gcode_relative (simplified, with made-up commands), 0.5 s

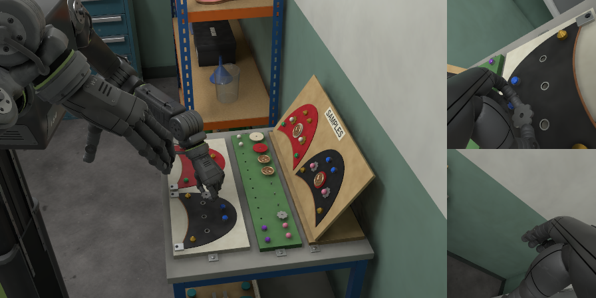R 365 -389 546, 0 0 -100, 100 0 0, 81, tips 13 -10 103, 18 89 104, 3 90 105, -11 90 102, -24 88 86. L 404 105 24, 1 0 -100, -65 76 0, 12, tips 14 -21 91, 15 -55 92, 5 -37 55, -8 -35 48, -18 -35 44. Base. Camera 517 -871 923, -5 80 -60, 100 5 -2

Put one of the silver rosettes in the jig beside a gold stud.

T1 G91 G1 X0.5 Y0.3 Z-0.1
T2 G91 G1 X-3.3 Y0.6 Z-9.3 A0.0 B0.2 C-3.9 S0.0
